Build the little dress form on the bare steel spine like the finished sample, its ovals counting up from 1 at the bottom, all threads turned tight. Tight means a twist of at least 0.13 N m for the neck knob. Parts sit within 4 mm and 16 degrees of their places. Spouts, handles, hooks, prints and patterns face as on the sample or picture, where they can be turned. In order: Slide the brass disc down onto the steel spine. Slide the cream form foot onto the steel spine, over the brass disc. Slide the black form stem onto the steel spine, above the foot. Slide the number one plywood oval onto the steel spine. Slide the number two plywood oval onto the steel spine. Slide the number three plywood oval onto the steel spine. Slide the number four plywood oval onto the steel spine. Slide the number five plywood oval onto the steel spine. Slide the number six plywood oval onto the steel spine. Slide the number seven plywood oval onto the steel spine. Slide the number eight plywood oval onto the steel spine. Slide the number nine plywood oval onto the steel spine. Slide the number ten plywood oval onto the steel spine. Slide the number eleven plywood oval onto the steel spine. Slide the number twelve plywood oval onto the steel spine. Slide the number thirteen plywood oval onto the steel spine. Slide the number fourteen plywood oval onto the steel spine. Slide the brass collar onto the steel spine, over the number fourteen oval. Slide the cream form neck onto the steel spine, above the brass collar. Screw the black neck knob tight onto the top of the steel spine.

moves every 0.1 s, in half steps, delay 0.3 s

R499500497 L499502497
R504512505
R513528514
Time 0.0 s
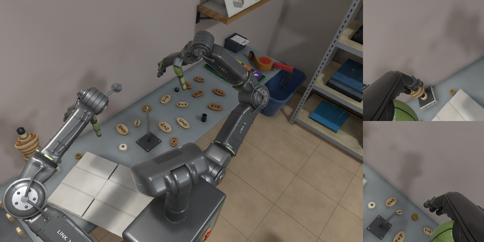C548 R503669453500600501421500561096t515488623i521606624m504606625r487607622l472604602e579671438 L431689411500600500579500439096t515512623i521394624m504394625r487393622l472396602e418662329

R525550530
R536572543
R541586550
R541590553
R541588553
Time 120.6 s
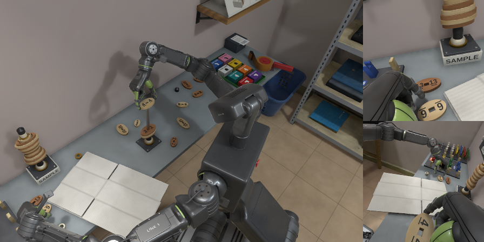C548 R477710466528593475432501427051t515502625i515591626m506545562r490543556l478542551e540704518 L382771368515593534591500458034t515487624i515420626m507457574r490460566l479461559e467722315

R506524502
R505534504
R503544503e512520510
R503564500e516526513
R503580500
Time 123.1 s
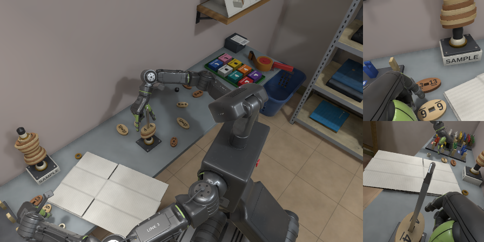C548 R474749471526593473430499429062t515495625i515601625m506544566r490543559l478541553e546724521 L382771368515593534591500458034t515487624i515420626m507457574r490460566l479461559e467721315

R563518587500558500500t500510499i500491499e629490538
R564518586500558500500t500503500i500498500
R562518586501558498500t500509500i501493500m500500499r500500499l500500499
R562516586501558498500t500502500i500497500m500499500r500500501l501500500
R563516584500558500500t500506500i500492500m500499499r500500499l500500499
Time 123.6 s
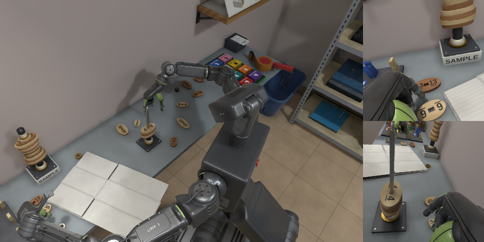C548 R485752496511593464405499469044t515507624i515587625m506544574r490540566l479539559e571723531 L382771368515593534591500458034t515487624i515420626m507457574r490460566l479461559e467722315

R563518584500558500500t500501500i500498500m500500501r500500501l500500501
R562518586501558498500t500506500i500494500m500500499r500500499l500500499
R560518585501558498500t500499500i500502500m500500501r500500501l500500501
R560518585500556500500
R561518583500556500500m500500501
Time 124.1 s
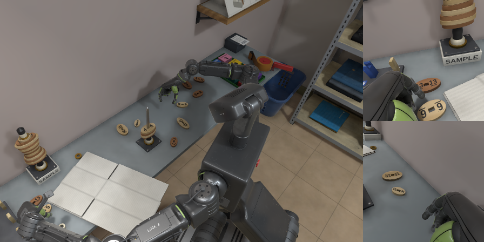C548 R501756519490593464403500524034t515513624i515581625m506543574r490540565l478539559e602719531 L382771368515593534591500458034t515487624i515420626m507457574r490460566l479461559e467722315

R561518583501558498500
R560518582501558498500
R559518583500558500500
R560518585500560500500
R560518582501560498500
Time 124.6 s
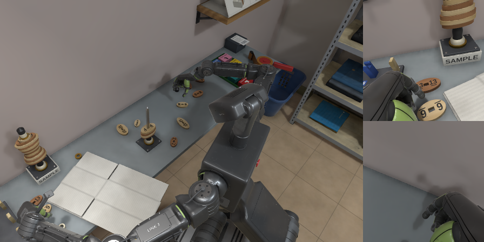C548 R517761543473593474430500571036t515512624i515582625m506543574r490540566l478539560e621713525 L382771368515593534591500458034t515487624i515420626m507457574r490460566l479461559e467722315

R558518581501558498500
R557518582500558500500
R559516583500558500500
R557518582501558498500
R554518577501556498500
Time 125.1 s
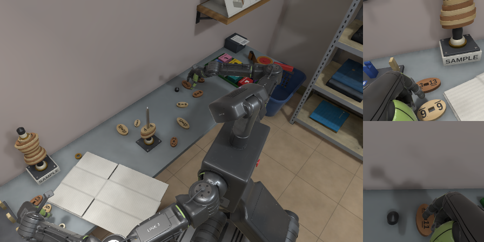C548 R533765566464593492478500598036t515512624i515582625m506543574r490540566l478539560e627709521 L382771368515593534591500458034t515487624i515420626m507457574r490460566l479461559e467722315

R542514562501546498500
R530510542500532500500
R515506520502516501500
R505502507
hold
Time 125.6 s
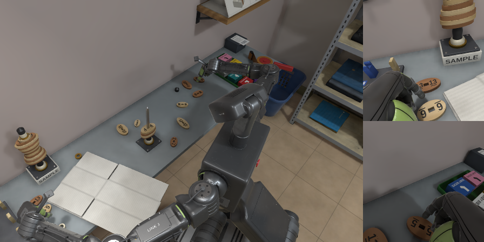C548 R546769587464593510526500596036t515512624i515582625m506543574r490540566l478539560e624711523 L382771368515593534591500458034t515487624i515420626m507457574r490460566l479461559e467722315

hold
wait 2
R501516508498504499500
R499532517498506499500
R499538514
R501534506t500507500i500494500
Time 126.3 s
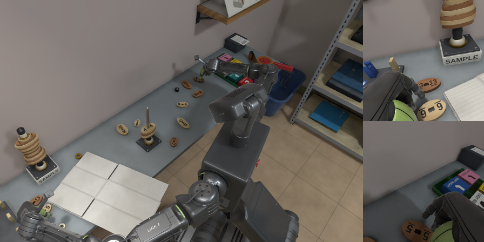C548 R548770589464593512531499595036t515512624i515582625m506543574r490540566l478539560e623712523 L382771368515593534591500458034t515487624i515420626m507457574r490460566l479461559e467722315

R502520501t500512500i500488500
R500508500t500508500i500491500
Ri500496500m500500499r500500499l501500499
Rt500508499i501493499m500500497r500500497l501500497
Rt500511498i501490498
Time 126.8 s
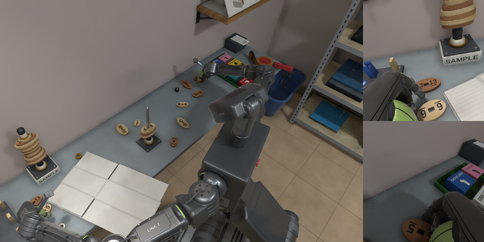C548 R548777592465593512533500594026t516518624i515575625m506543574r490540566l478539560e620714525 L382771368515593534591500458034t515487624i515420626m507457574r490460566l479461559e467722315

Ri501491498m500500497r500500497
Rt500513498i501490498m500500497r500500497l501500497
Rt500512498m500500497
R500502500m500500497r500500497
R500486500500498500500m500500497r500500497l500500498
R499470502500494500500
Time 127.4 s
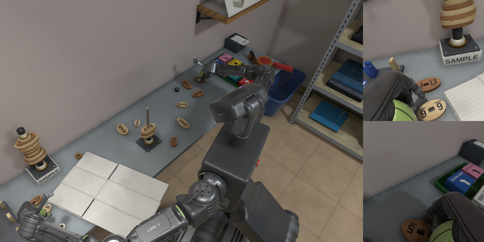C548 R547777592465593512533500594022t516521624i515572625m506543569r490540561l479539555e620714525 L382771368515593534591500458034t515487624i515420626m507457574r490460566l479461559e467722315

R500476503500474500500t500508499i500493499m500500497r500501497l500501498
R502492501500454500500t500505499i500496499m500501498r500501499
R503500503499446502500r499502499l500501500
R500500503499444502500i501495499m500501501r499501500e515496494
R500500503500444500500t500507499i501493499m500500501
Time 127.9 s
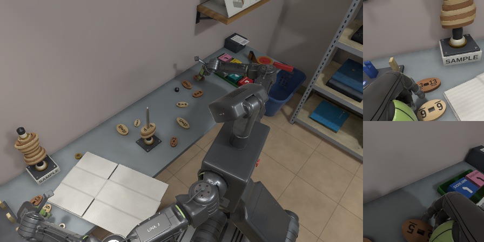C548 R547773592464593507520500598022t515521624i515573625m506544566r490541558l479540553e622713524 L382771368515593534591500458034t515487624i515420626m507457574r490460566l479461559e467722315

R500500503500446500500t501506499i501494499
R500500503500448500500t500505500i500495500
R499500502502448501500r500500501
R499500502502446501500m500500501l500500501
R499502502500446500500i501495499
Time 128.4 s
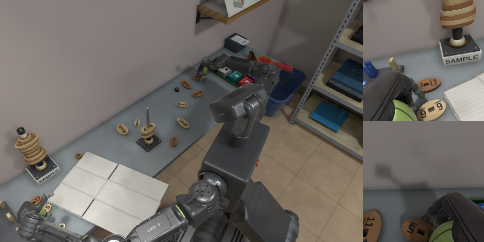C548 R548773592465593488469501595023t515521624i515573625m506544566r490542558l478541553e625711522 L382770368515593534591500458034t515487624i515420626m507457574r490460566l479461559e467722315

R494504501500454500500
R494508501500468503500t501507499i501493499
R498516499502482501500t501505499i501495500
R501526498
R503522500
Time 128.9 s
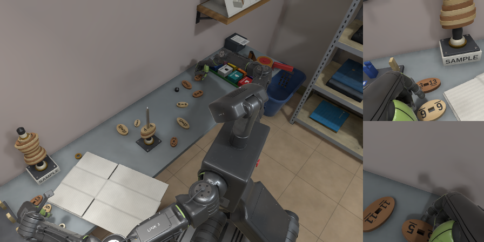C548 R547773592474593474431500572023t515521625i515573625m506544567r490542559l478541554e617716526 L382771368515593534591500458034t515487624i515420626m507457574r490460566l479461559e467722315

Rt500505499i500495499
hold
hold
hold
hold
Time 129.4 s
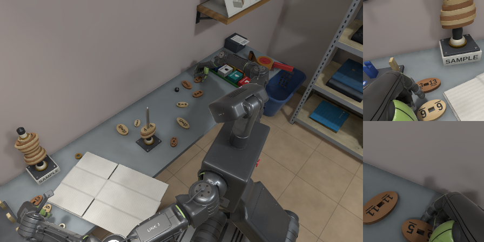C548 R547777592475593473427500568023t516521624i515573626m506544567r490542559l478541554e615717527 L382771368515593534591500458034t515487624i515420626m507457574r490460566l479461559e467722315

Rt500503500i500497500
R502502501t500501500i500499500
Rt500498500i500502500
R500498500t500497500i500504500
R498482496t500493500i500507500m500500501r500500501
R498466493500504500500t500492500i500507500m500499504r500500502l501499502
R501472493498524499500t500494500m500499505l501498503
R502488494498544499500m500500505r500500502
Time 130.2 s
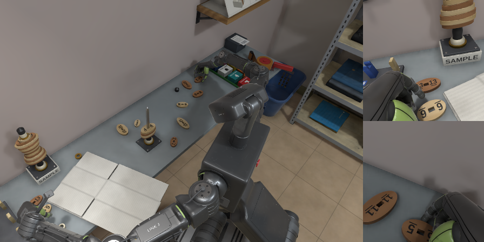C548 R547777593475593473427500568026t516519625i515575626m506544567r490542559l478541554e615718527 L382771368515593534591500458034t515487624i515420626m507457574r490460566l479461559e467722315

R502498494500552500500m500500504r500500502l501499503
R502498494502554501500r500500502l500500502
R499496494500554500500r500500502
R498498493500554500500r500500502l500500501
R499500494500554500500r500500502l500500501
